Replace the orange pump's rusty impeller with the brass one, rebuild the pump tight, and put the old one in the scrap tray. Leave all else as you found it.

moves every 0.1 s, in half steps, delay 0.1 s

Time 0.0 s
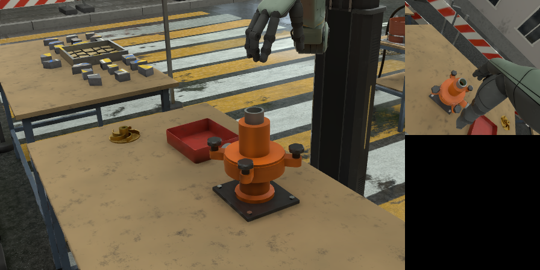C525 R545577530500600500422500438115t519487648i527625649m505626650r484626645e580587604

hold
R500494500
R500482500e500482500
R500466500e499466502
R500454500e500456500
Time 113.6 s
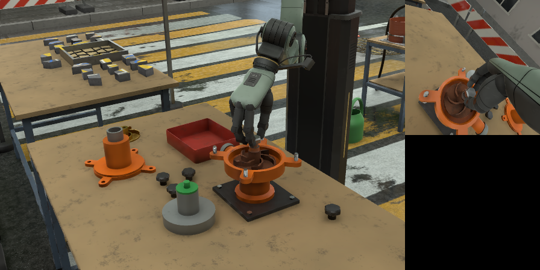C525 R527627514500600500432500427029t519531649i531579650m508580650r486552567e565598617

Rt501491500i500510500m500510500r500499506
Rt501490500i500509500m500509500r501499506
Rt500494500m500505500r501499507
Rt500498500r500499506
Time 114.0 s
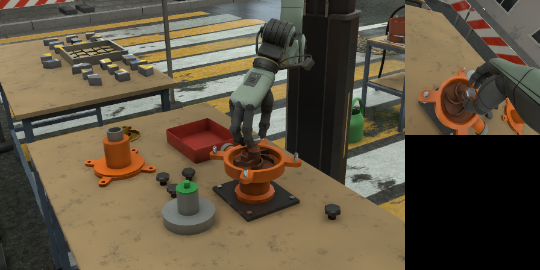C525 R527627514500600500431500427049t520522649i531590650m508590650r486550573e565598617

Rr500499505
R500500500500512500500r500499503
R500500500500526500500
R503500499500534500500
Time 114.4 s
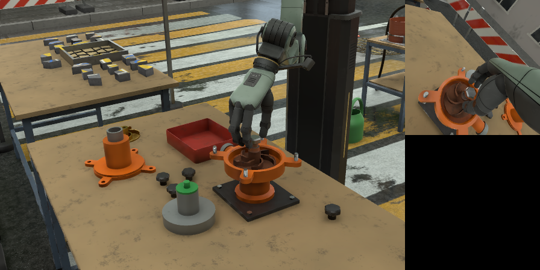C525 R527627514500600500427500432050t520521649i531591650m508591650r487549579e566598616

R500500504500534500500
R494498535500520500500
R487496567500506500500
R500498572
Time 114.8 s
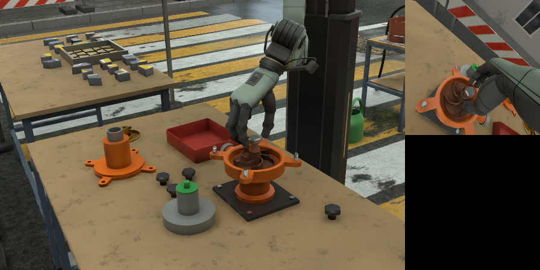C525 R526627518500600500415500447050t520521649i531591650m508591650r487548580e567600619

R520498554
R520500528
R508502506
R501502498
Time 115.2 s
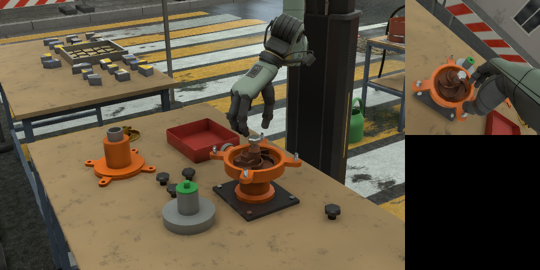C525 R529626528500600499415500447050t520521649i531591650m508591650r487548580e569602626

hold
R500500500
R506500492
R511502481
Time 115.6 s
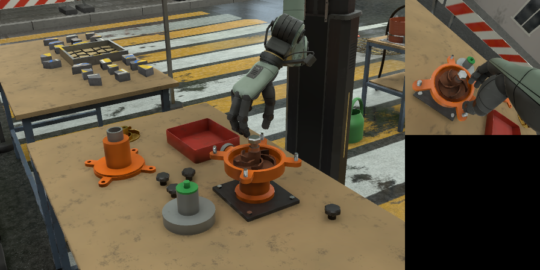C525 R529627528500600500415500447050t520521649i531591650m508591650r487548580e569602625

R502502472
R491500464
R504498446
R528498429
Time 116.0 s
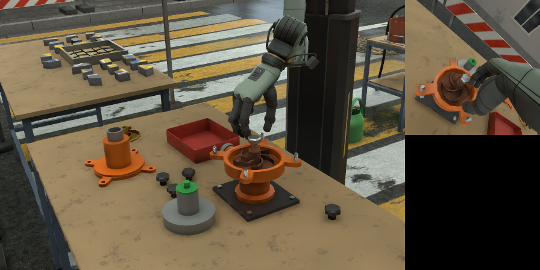C525 R528627523500600501415500448050t520521649i529590650m508591650r487548580e568599619

R548500434
R554502458i501494499
R550500489i500498500m501492499
R537498516m501490499
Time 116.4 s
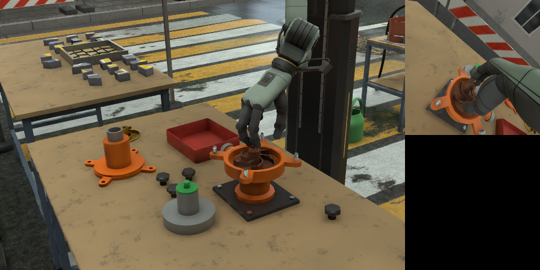C525 R535627511500600500415500447054t520521649i531591650m508598651r487548580e570597612

R515498537m500492498
R498500550m499493499
R473502565m498496499
R452506570m498502501
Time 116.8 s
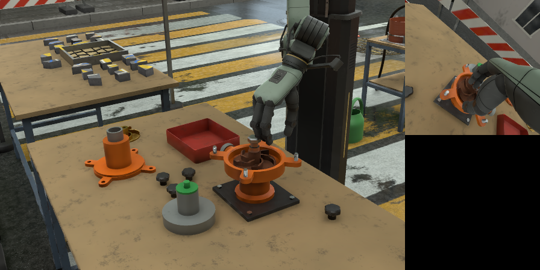C525 R540626518499600499416499446047t520521649i531590650m510583648r487548580e571600620

R446508547m498506502
R450504516i500506501m500504501
R465504485i500508501m500504501
R481502466i500508500
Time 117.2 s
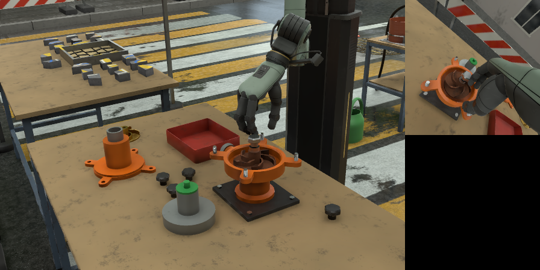C525 R530626526500600500415500447047t520521649i530587650m508589650r487548580e569601623

R506498447i501508500
R529498432i502506500
R547500436
R552500457i501495500
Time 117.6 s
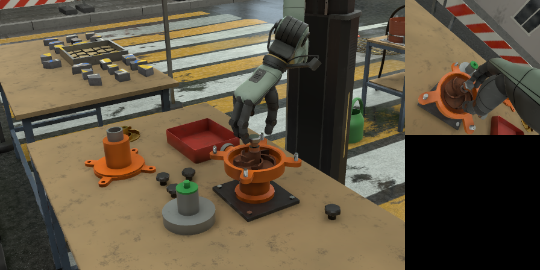C525 R531626515500600500415500448055t520521649i531597650m507595651r487548580e569597613

R551502487i500496500m501491498
R538500514i500496500m501489498
R517498537m500490498
R498498550
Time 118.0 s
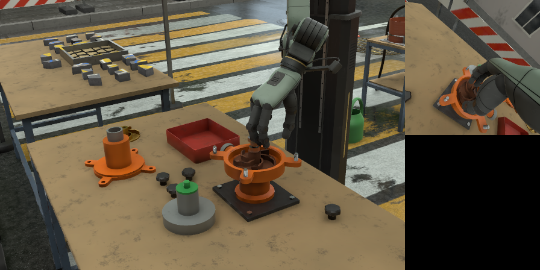C525 R540626512500600500415500447052t520521649i531592650m509593650r487548580e571597613

R474502563
R451506567
R447508545m498506502
R450504516m499504501
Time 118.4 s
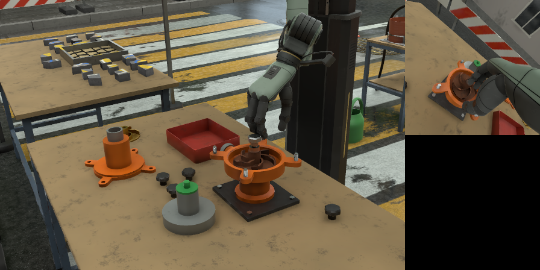C525 R535626525500600499416499446045t520521649i531585649m509586649r487548580e570601624

R464504487i500508501m500504501
R478502467i500509501
R504500446i501509501
R528500429500500500500
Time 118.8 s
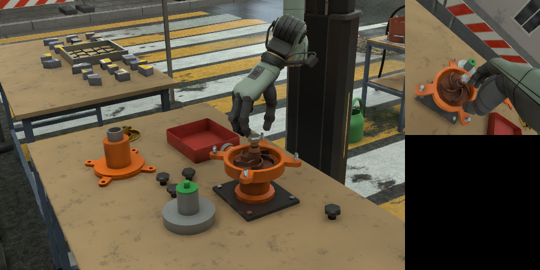C525 R528626524500600500415500447049t520521649i529588649m508590650r487548580e568600621

R547500436
R554500458i502495500
R551502487i500496500m501492499
R538500514i500496500m500489498
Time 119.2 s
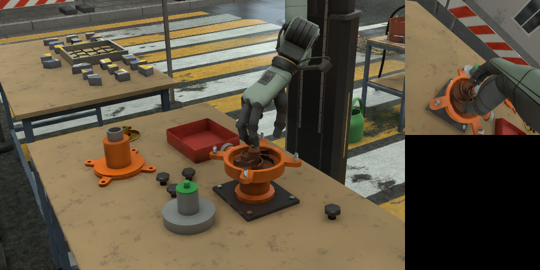C525 R537626511500600500415500447056t520521649i531594650m509598651r487548580e571597612

R517498537m499490498
R498498550m499493498
R472502562m498495499
R451506567m498502501
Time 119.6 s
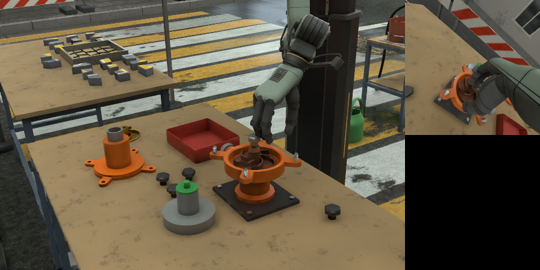C525 R541625518499600499416499446047t520521649i531591650m509583648r487548580e571600620

R446508547m498505502
R451506518m500505501
R465506507i500508501
R480508513
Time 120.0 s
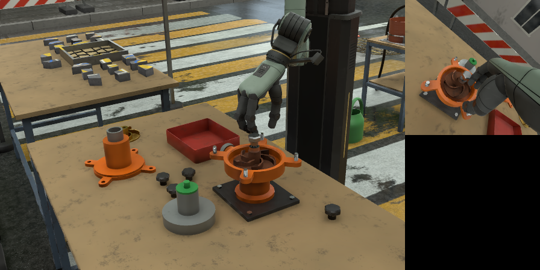C525 R531626527500600500415500447046t520521649i530586650m507588649r487548580e570601624

R492506512i500501500m500501500
hold
hold
R500500500i500499500
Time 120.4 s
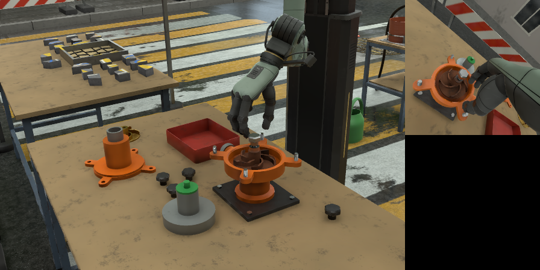C525 R529627528500600500415500447050t520521649i531592650m508590649r487548580e569602626

hold
R506496492
R509494482
R501494471
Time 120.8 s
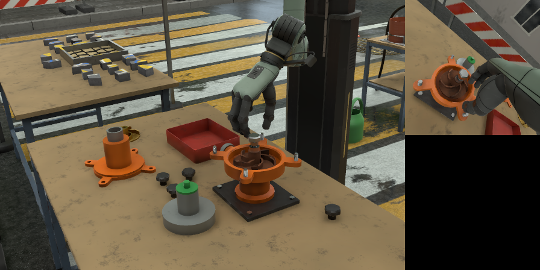C525 R530626527500600500415500447050t520521649i531591650m508590649r487548580e569601624

R490498466
R482498473
R483498480i502503500
R494500466
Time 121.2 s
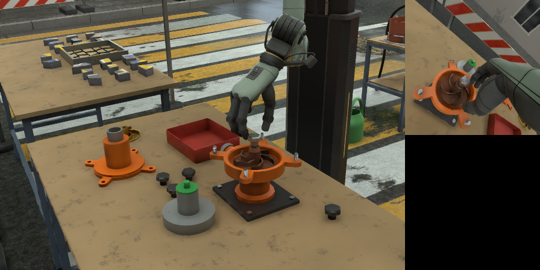C525 R527626522500600501415500448050t520521649i530590650m508590649r487548580e567599619

R504500446499502502500
R505500458500522500500i500499500
R501500485498546499500i500499500
R501500498498566499500
